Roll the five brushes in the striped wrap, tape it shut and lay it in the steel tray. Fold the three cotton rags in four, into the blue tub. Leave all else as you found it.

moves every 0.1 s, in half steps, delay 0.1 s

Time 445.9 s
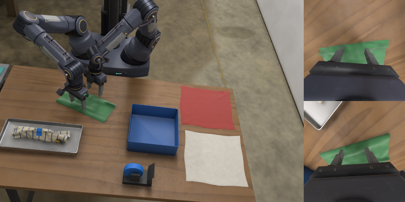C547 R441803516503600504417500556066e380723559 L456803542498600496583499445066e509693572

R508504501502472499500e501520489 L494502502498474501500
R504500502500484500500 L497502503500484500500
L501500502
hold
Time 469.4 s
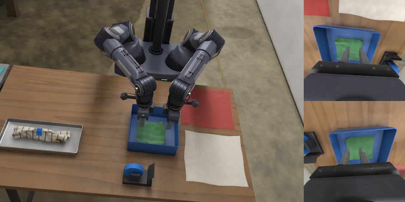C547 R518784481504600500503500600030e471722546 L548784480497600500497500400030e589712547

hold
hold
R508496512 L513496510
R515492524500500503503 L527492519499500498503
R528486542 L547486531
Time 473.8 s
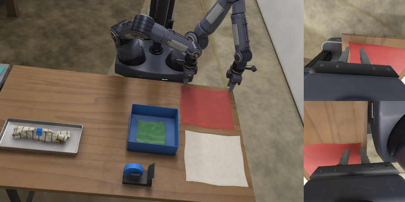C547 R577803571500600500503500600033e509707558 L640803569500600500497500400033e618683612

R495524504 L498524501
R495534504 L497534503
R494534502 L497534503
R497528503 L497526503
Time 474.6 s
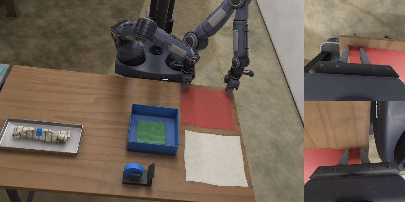C547 R576812571500600500503500600033e512711556 L640812569500600500497500400033e623686604

R498502501500500500493 L498502501500500500493
R497502500 L499502498
R497502497
R498502494500500500493 L499500493500500500504
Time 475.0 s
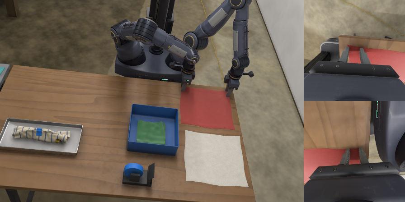C547 R576812571500600500503500600026e512711556 L640812569500600500497500400026e624686604

R498500491 L498500491500500500493
R497500490500500500493 L498502491
R497502490 L498500491
R498500491500500500495 L498500491500500500504
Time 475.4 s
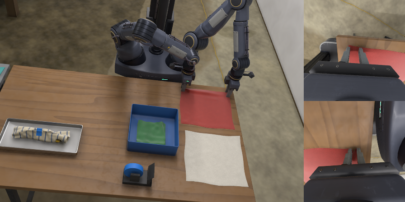C547 R576812569500600500503500600015e511712555 L640812567500600500497500400026e624686603

hold
R497502500500500500497 L499500498500500500493
hold
R497500500500500500497
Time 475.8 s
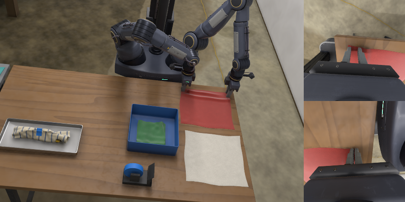C547 R576812568500600500503500600003e511712555 L640812566500600500497500400021e624686602

hold
L498500501499500498504
L498500501500500500495
hold
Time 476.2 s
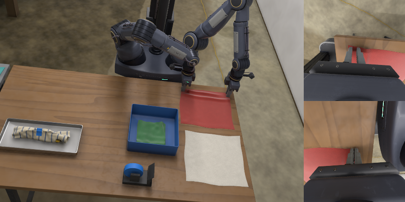C547 R576812568500600500503500600002e511712555 L640812566500600500496500400013e624686602

R498500501500500500504
L498500501499500498495
L500500503499500498497
hold
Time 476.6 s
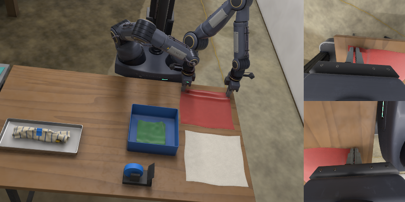C547 R576812568500600500503500600002e511712555 L640812566500600500496500400006e624686603

L498500504500500500505
hold
L499500508500498500514
L499500514
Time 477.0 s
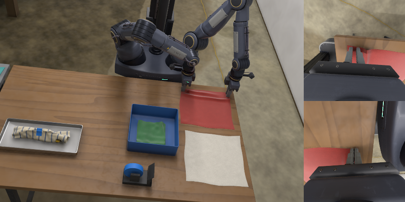C547 R576812568500600500503500600002e511712555 L640812567500600500497500400022e624686603

L499500517500500500512
L499500514
L498500510500500500504
L500498506
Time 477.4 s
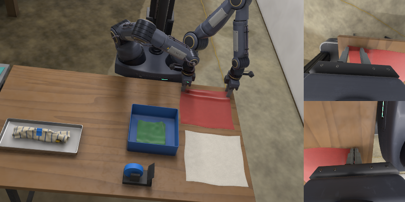C547 R576812568500600500503500600002e511712555 L640812569500600500497500400038e623686604

L498494501500500500504
L499492498
L499492498
L499496498
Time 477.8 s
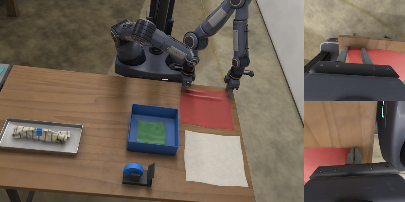C547 R576812568500600500503500600002e511712555 L640811568500600500497500400042e623685605

L497502497500500500504
L497506497
L497506500
L498502501
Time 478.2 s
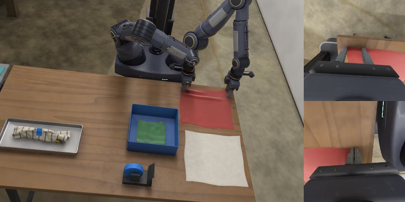C547 R576812568500600500503500600002e511712555 L640812568500600500497500400046e624686604

L498500501500500500493
hold
L499500498
L497500497500500500493
L499500496
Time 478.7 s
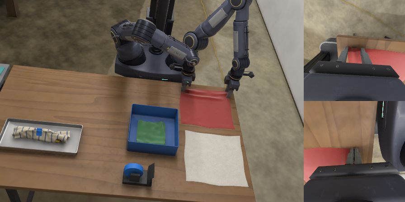C547 R576812568500600500503500600002e511712555 L640812567500600500497500400033e624686603

L499500496500500500493
L499500493
L498500491500500500494
L498500491
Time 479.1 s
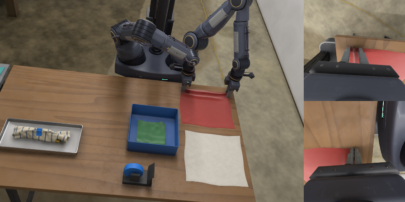C547 R576812568500600500503500600002e511712555 L640812565500600500497500400020e624686602

L499500493500500500493
L499500493
L498500494499500498495
L498500494
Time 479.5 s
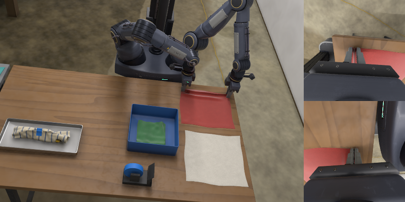C547 R576812568500600500503500600002e511712555 L640812564500600500497500400007e625687601

L499500496500500500497
hold
hold
hold
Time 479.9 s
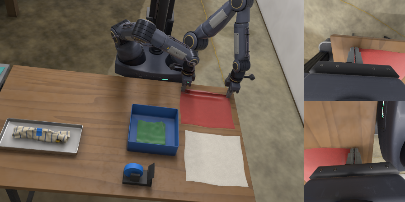C547 R576812568500600500503500600002e511712555 L640812563500600500497500400003e625687601

R498492501 L499490498500500500497
R497482500503500500500 L497480497503500500500
R498470494506500500500 L498470494504500499500
R498462488506500500500 L498462491504500499504
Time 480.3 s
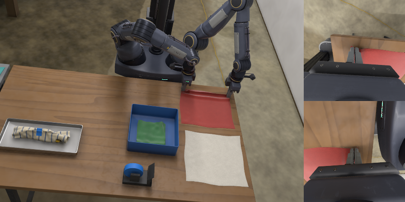C547 R576810568500600502503498600002e509711555 L640810562500600502497502400002e623686603

R497456481506500500500e475500492 L497458484507500499500
R498454470508500501500 L496454474508500501500
R495458457510500502500 L496458461508500501500
R496460446510500502500 L495460451510500499500
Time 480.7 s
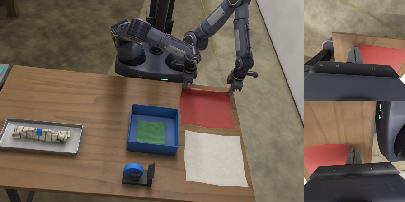C547 R575800560499600508503492600002e503711553 L640800556500600508497508400003e622685604

R495468439510500502500 L496468446510500499500
R494476434510500502500 L495474441510500499500
R494482434510500502500 L493480440512500498500
R494486434510500502500 L493486443512500498500
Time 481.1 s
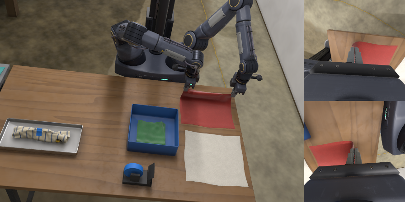C547 R575794548498599515503485599002e501715549 L639794545500599515497515401003e624688595

R495496441510500502500 L494496447510500499500
R496506449508500501500 L495504454508500501500
R497512453507500502500e511538482 L496512459506500500500
R495516457507500502500 L496516461506500500500e514530454
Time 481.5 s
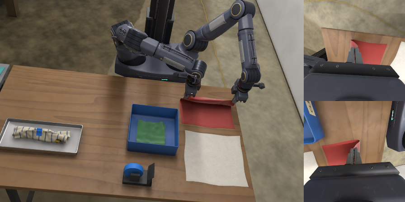C547 R574794535497597523503477597002e503722546 L638794534500597522497522403003e625693583

R496520461507500502500 L497518466507500499500
R497520463506500500500 L497520469507500499500
R497518469506500500500 L497518471507500499500
R497520471506500500500 L496518474507500499500
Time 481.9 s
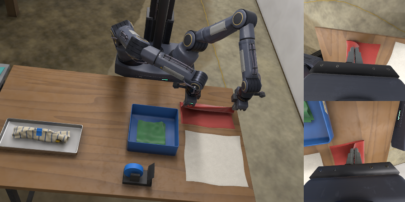C547 R573799526495596529504471596002e507730543 L637799525500596529497529404003e627700574

R496520474506500500500 L496520477504500499500
R496520474506500500500 L497522479504500499500
R497520479506500500500 L497520481506500500500
R497522484504500502500 L497518484506500500500
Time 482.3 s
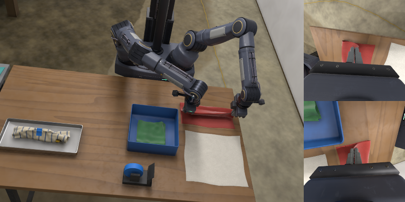C547 R573803520495594533504467594002e510736542 L637803520501595532497532405003e627706566

R497520487503500500500 L498518488504500499500
R498518488503500500500 L498518491
R498514491 L498514494502500499500
R499510496 L499510496
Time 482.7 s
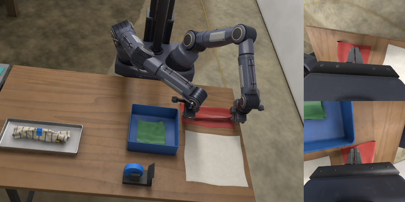C547 R573808517494593536504465593002e513741541 L637808518501594535497535406003e627710562

R497506500500500500500 L497504497
hold
hold
R498498501
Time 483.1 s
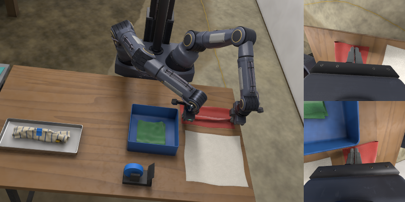C547 R573809516494593536504465593002e513741541 L637809517501594535497535406003e627710561

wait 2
R498498501500500500514 L500498503501500502514
R498498501500500500508 L498498501501500502507
R498498501
hold
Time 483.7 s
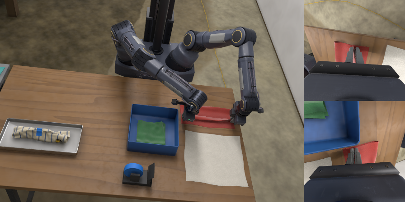C547 R573809516494593536504465593002e514742541 L637809517500593536497536407009e627711561

hold
hold
R498498501500500500508 L500498503499500498509
L498496501
R497496500500500500509 L499496498500500500510
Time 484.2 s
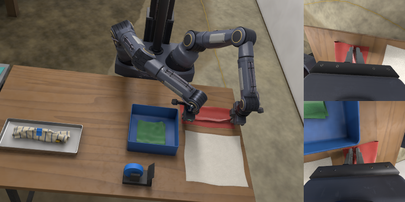C547 R573809516494593536504464593010e514742541 L637809517501594535497535407009e627710561

R498498494494500500500 L498498491496500501500
R498502488487500500510 L497502484487500500511
R497502481482500500500 L497502479482500500500
R497502479482500500500 L498502473482500500500
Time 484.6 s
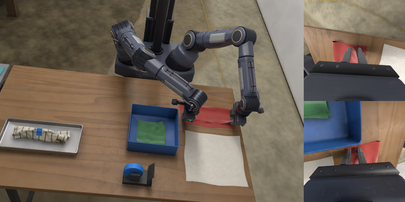C547 R573809514494595530504470595020e513740542 L637809514500595530497530405020e628710562

R498502473482498500500 L498502467482500500500
R498500473484498500500 L497500466484500500500
R497498471484500500500 L497498466484500500500
R497498471484500500503 L497498466484500500503
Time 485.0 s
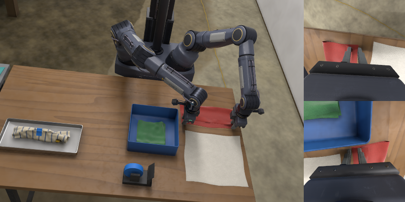C547 R573810508493598518503482598020e513738542 L637810507500598518497518402020e628710562

R498498476484500500500 L498496470482500500500
R499498480484500500516 L498496476484500500516
R497486490487500500500 L500484487487500500500
R499468498489500499530e488482502 L499468496490500501516
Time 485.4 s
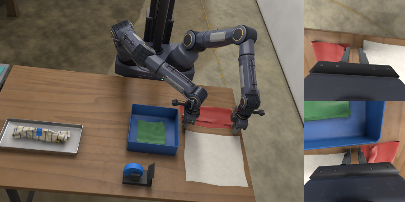C547 R573809503493600507503494600022e513735543 L636809500500600507497507400036e628709564

R498456501492500499500e491478505 L497456503492500499500
R497456503493500501500e497476508 L497456503493500501500
R498468501 L498468501494500500500
hold
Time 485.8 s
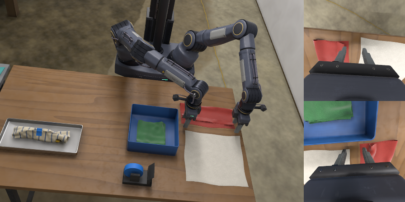C547 R572800502493600500503500600050e511730544 L636801500500600500497500400050e628704569

hold
L498498501
R498498504499500498493 L497498503500500500493
R500502518 L497500515
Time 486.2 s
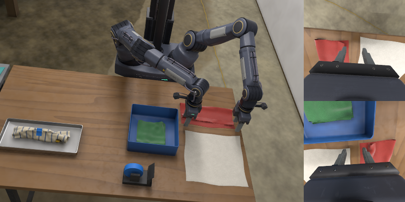C547 R573800502493600501503500600050e511730544 L636800500500600500497500400050e628704569

R502506540499500496500 L499504533
R503512566499500493500 L500512552
R503516587499500493493 L497518568
R504520585500500494500 L497520568500500500493
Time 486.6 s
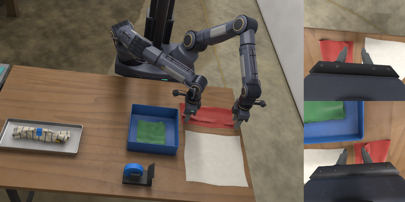C547 R574803515497600499503501600036e506724546 L636803510500600500497500400043e628700575

R504522570500500494493 L498520557
R502522540502500496500 L499522533500500500493
R500520518502500499493 L499520514
R498520504502500499500e498516491 L498520504501500502493
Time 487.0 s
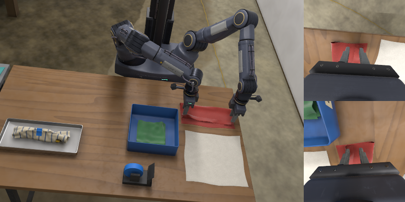C547 R574808525499600500503500600023e504722546 L636808518500600499497499400029e629698578

R498520501502498499493e498518491 L500520503
R498518501e500512494 L498516501500500500493
R500510503499500498503e502506496 L500510503499500498497
R498506501 L498506501
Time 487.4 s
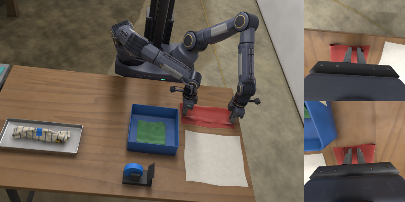C547 R574812525500600500503500600015e504724545 L636812518499600500497500400015e630700576

R497504500500500500512 L499502498500500500512
R498502494 L498502494
R498502491500500500513 L498502491500500500514
R497502490 L497502490
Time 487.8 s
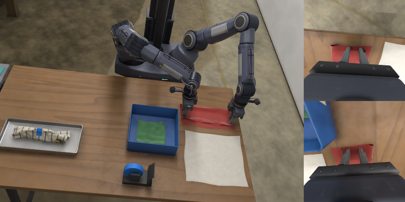C547 R574812524500600500503500600033e504725545 L636812517500600499497499400033e630701575

R497502487500500500509 L498502488500500500509
R497502487 L498502488
R498502488500500500509 L498502488500500500509
R498502491496500501500 L497502490497500500500
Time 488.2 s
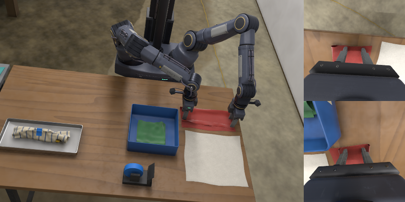C547 R574812522500600500503500600050e504726544 L636812515500600499497499400050e630702574

R498500491490500501509 L497500490492500499510
R498498491487500500500 L498498491487500500500
R496498493487500500508 L498496494487500500508
R498496491486500502500 L498494491484500500500
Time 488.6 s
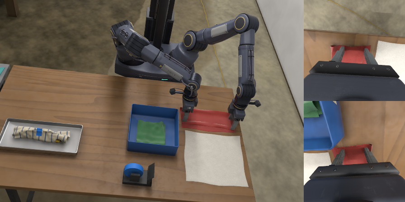C547 R574811519500600493503507600068e505723546 L636811512500600493497493400068e630701575

R498494491484500500508 L498494491484500500508
R497486487487500500500 L498486488487500500500
R497476487493500501507 L497476487493500501507
R498470486 L497470487
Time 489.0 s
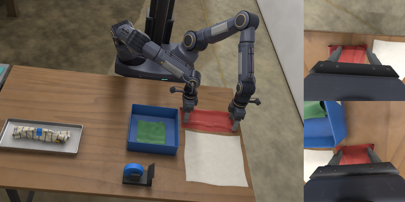C547 R574809517499599485503515599084e505720547 L636809510499599484497484401084e630699578

R499470490497500500500 L498470488497500500500
R498480494497500500500 L498478494
L497490500
hold
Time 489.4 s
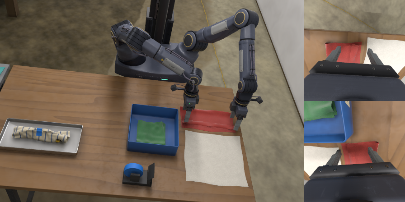C547 R574804515499599483503517598085e505719548 L636804508499599483497483402085e630698579

R498498501
R498498501500500500493 L498498501500500500493
R498500501506500500500 L497500503506500500500
R498502501514500498500 L497502505514500498500
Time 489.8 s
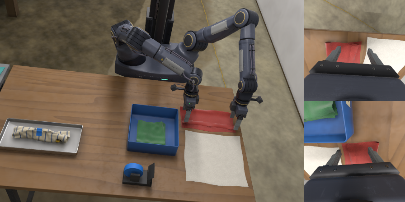C547 R574804515499599484503516599085e505719548 L636804508499599485497485401085e630698579

R499506498520500499500 L497506505520500499500
R496508495523500499493 L495508507520500499493
R497510497523500499500 L494510508520500499500
R499510498520500499493 L494508508523500499493
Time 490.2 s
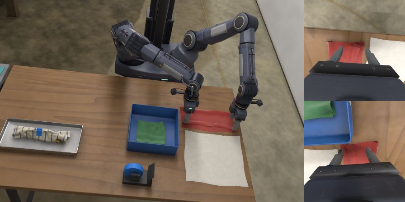C547 R574806514500600501503499600071e505726544 L635807509500600500497500400071e629701573

R501512502513500500500 L497510505516500500500
R500516503506500500493 L498516504506500500493
R497514503 L500516506
R497514503500500500493 L498512504500500500494
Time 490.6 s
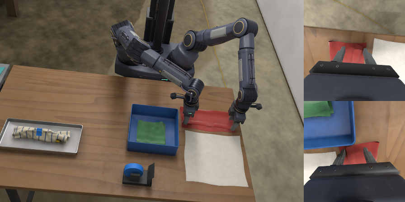C547 R574810514500600507503493600057e506730543 L635810510500600507497507400057e629704569

L498506501
R500502503
hold
hold
R497498500499500498496 L498498501499500498495
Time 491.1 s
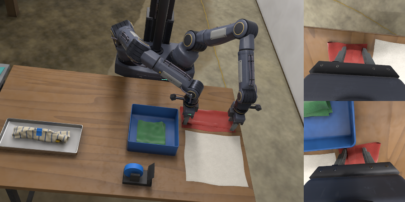C547 R574811514500600507503493600050e506730543 L635811510500600507497507400051e629705568

R497500497499500498493 L499500498
R497500497497500500495e499510496 L499498496497500500495
R499500496497500500493e500508497 L498498494
R499498496 L497498497500500500495
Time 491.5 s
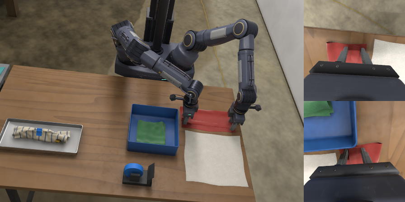C547 R574811513500600506503494600036e506731542 L635811509500600505497505400041e629705568

R497498497 L497500497500500500500
R496500498497500500500 L499500498497500500500
R497500500496500501500 L498500501494500500500
R498500501 L498500501
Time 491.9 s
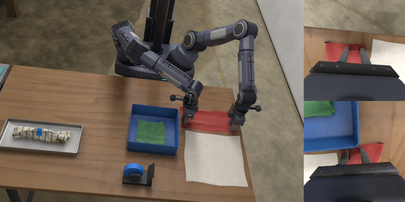C547 R574811512500600504503496600036e506731543 L635811508500600504497504400036e629705568

R498500501497500500497 L498500501497500500497
L499498498
R500498500 L497496500500500500497
R499498498500500500494 L499498498
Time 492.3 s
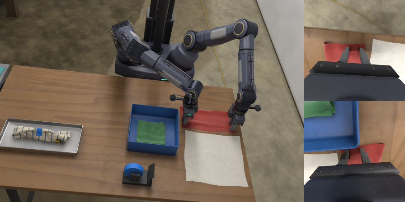C547 R574812512500600503503497600036e506730543 L635812508500600503497503400029e629705568

R499498498500500500493 L499498498500500500497
R497498497 L499498498
R499498498500500500497 L497498497500500500497
R499500498
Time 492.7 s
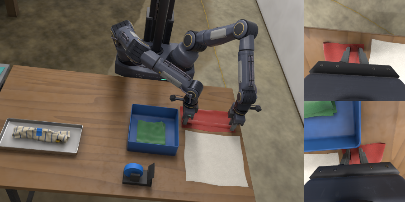C547 R574811511500600503503497600024e506731543 L635812507500600503497503400024e629706568

L497498500
hold
hold
R499498498 L500498500
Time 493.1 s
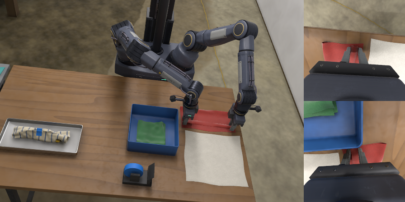C547 R574812511500600503503497600024e506731543 L635812507500600503497503400024e629706568

R499498496
R498498494 L499500498
R498498494
L497496500
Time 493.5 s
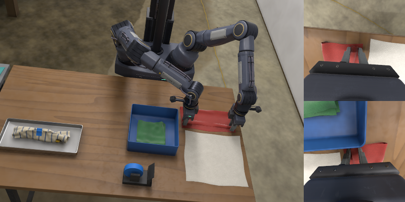C547 R574812509500600503503497600024e507732542 L635812506500600503497503400024e629706567

R499496498 L499494498
R499492498 L499492498
R499490498 L497490500
R498490501 L497488500
